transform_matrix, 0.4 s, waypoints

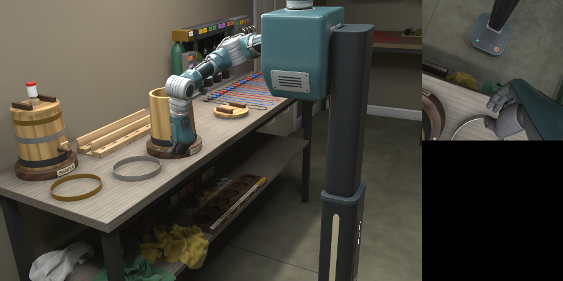R 461 43 113, 68 -19 -71, -68 20 -71, 13, tips 15 33 124, 21 61 126, 4 61 125, -12 62 122, -28 64 109. Base. Camera -362 1153 676, 49 -79 -37, -86 -51 -4
matrix: -0.274 -0.679 0.681 0.461 -0.962 0.198 -0.190 0.043 -0.005 -0.707 -0.707 0.113; gripper: 0.013; thumb: 0.015 0.033 0.124; index: 0.021 0.061 0.126; middle: 0.004 0.061 0.125; ring: -0.012 0.062 0.122; little: -0.028 0.064 0.109
base: 0.000 0.000 0.000

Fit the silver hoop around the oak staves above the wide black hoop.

matrix: -0.275 -0.713 0.645 0.467 -0.961 0.208 -0.180 0.048 -0.006 -0.669 -0.743 0.107; gripper: 0.017; thumb: 0.015 0.030 0.124; index: 0.021 0.064 0.126; middle: 0.004 0.064 0.125; ring: -0.012 0.065 0.122; little: -0.028 0.067 0.109
